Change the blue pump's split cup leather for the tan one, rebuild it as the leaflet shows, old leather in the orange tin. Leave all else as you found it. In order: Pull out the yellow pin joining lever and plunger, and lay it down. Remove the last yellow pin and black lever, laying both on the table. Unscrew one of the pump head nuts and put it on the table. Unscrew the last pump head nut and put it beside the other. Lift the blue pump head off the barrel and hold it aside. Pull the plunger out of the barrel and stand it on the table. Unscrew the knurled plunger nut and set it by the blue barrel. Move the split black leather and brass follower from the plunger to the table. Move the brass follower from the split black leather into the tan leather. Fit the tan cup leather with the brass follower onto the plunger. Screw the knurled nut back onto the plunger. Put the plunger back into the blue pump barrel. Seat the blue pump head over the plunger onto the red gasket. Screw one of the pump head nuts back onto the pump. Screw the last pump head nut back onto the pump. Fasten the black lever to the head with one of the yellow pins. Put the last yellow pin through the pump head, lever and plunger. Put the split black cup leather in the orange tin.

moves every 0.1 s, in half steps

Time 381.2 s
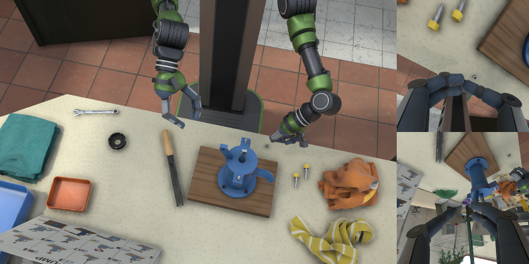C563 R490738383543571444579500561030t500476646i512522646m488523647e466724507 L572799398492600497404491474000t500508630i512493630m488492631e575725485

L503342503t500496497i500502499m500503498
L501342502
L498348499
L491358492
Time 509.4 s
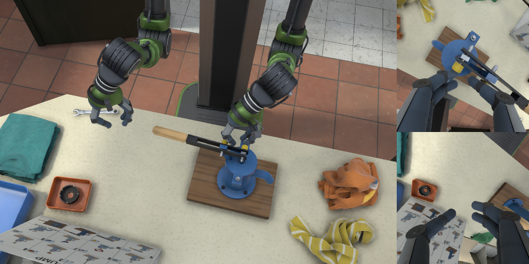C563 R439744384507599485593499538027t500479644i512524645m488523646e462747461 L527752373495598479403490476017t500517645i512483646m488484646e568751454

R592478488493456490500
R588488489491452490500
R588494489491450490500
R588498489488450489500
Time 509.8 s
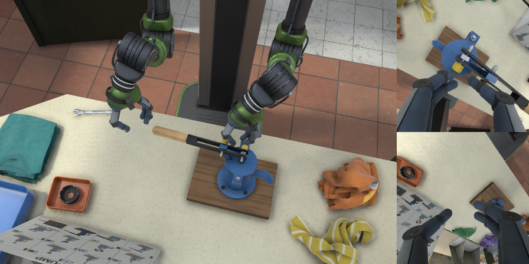C563 R454741381515598484581497559039t500471645i512528647m488528647e465747461 L527752373495598479403490476017t500517645i512483646m488484646e568751454

R590500488488448489500
R590502488488448489500
R590502488488448489500 Li500504499
R590502488488450489500 Li500504500
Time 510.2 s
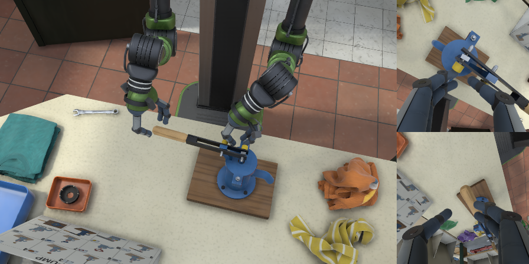C563 R468741379525596484561497579040t500471645i512528647m488528647e467748463 L527752373495598479403490476017t500517645i512483646m488484646e568751454

R590502486488450489500
R590504486489452491500
R583514486491458492500
R576526488494468493500
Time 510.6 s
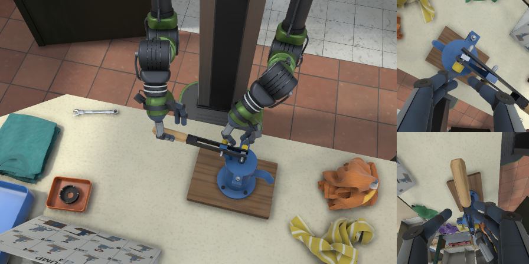C563 R483742377533593487539499592040t500471645i512528647m488528647e469749464 L527752373495598479404490476016t500517645i512484647m488484646e568751454

R560540491496480495500 Li500504499
R544548494497490497500
R526550497
R514546498
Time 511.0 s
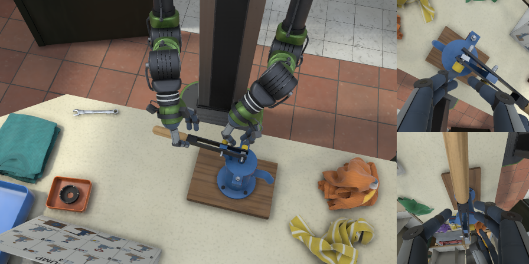C563 R491749375536593488530500595040t500471645i512528647m488528647e470750467 L527752373495598479404490476016t500517645i512484647m488484646e568751454

R504530501 Li500503498
R501518502
hold
Rt500504500i500496500m500495500
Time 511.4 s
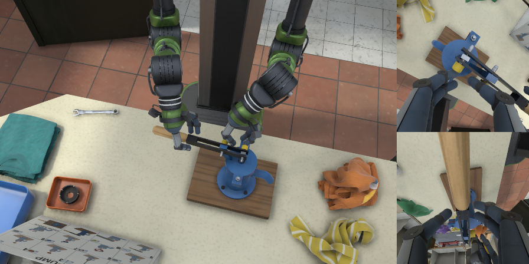C563 R491753375536592488530501595040t500471645i512528647m488528647e470751470 L527752373495598479404490476016t500517645i512484646m488484646e568751454

Ri500495500 L498498501500500500500
Rt500504500i500495500m500494500
Rt500504500i500495500m500494500
Rt500504500i500495500m500494500
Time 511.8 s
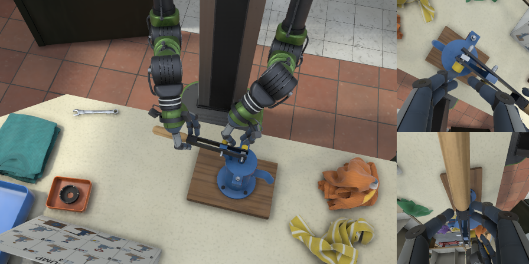C563 R491753375536592488531501595029t500476645i512523647m488522647e470751470 L527752373495598480404490475017t500517645i512483646m488484646e568751454

Rt500504500i500495500m500494500
Rt500504500i500495500m500494500
Rt500504500i500495500m500497499
Rt500504500i500495500m500500499
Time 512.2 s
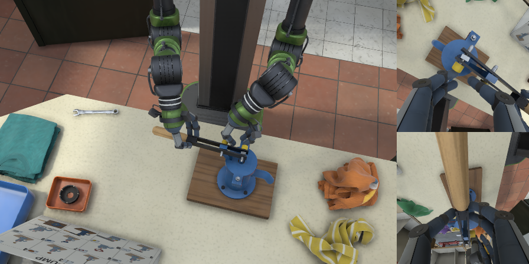C563 R491753375536592488531501595020t500480645i512517647m488517647e470751470 L527752373495598480404490475017t500517645i512483646m488484646e568751454

Rt500501500i500499500m500498499
Rt500510496i500492497m500489497 Li500504499
Rt500519491i500484493m500481493 Li500504500
Rt500526486i500479490m500477490
Rt500524488
Rt500524488
hold
Li500503499
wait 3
Li500503498
R498496501
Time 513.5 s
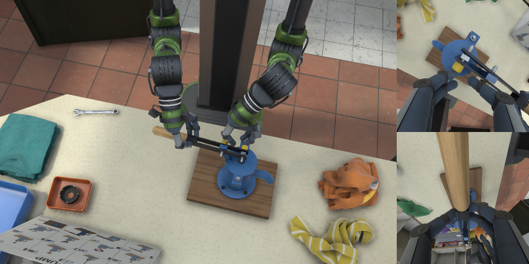C563 R492753375536592488530500595016t500483644i512516646m488516646e470751470 L527752373495598480404490475017t500517645i512484647m488484646e568751454

hold
hold
hold
hold
R498496501500498500500
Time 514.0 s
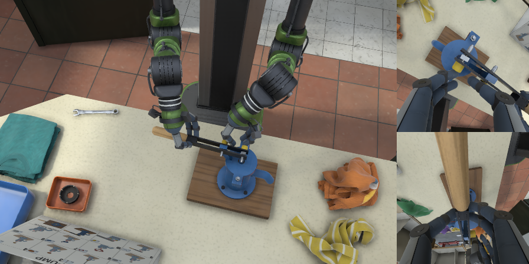C563 R491753375536592488530500595016t500483644i512516646m488516646e470750470 L527752373495598479404490476016t500517645i512484646m488484646e568751454

R498494499500496500500 L501500504i500502500
R497494497500494500500
R496494495498492501500 L502500506
R496492495498492501500
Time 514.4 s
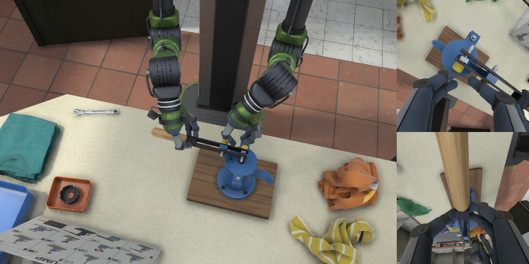C563 R491753374537592489527500596016t500483644i512516646m488516646e470750469 L527752373495598479404490476016t500517645i512484646m488484646e568751455

R496492495498492501500 L500498506
R497494497500494500500 Li500501500
hold
R498494501
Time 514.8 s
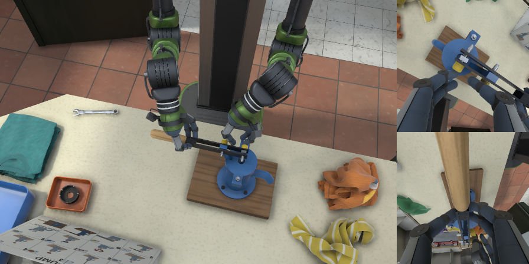C563 R491752373537592491524500597016t500483644i512516646m488516646e470750467 L527752374495598479404490476016t500517645i512484646m488484646e569751455

hold
Li500501500
hold
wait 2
Li500501500
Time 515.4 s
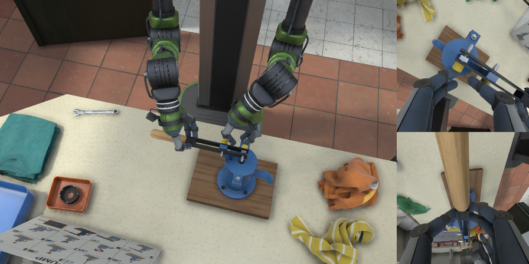C563 R491752373537593491524500597016t500483644i512516646m488516646e470750467 L527752374495598479404490476016t500517645i512484646m488484646e569752455

Li500500499
Li500500499
L501498504i500499500
R499498502 L505498517
R499504502t500519492i500483493m500482493 L508498535
Rt500507498i500493498m500493498 L514500550
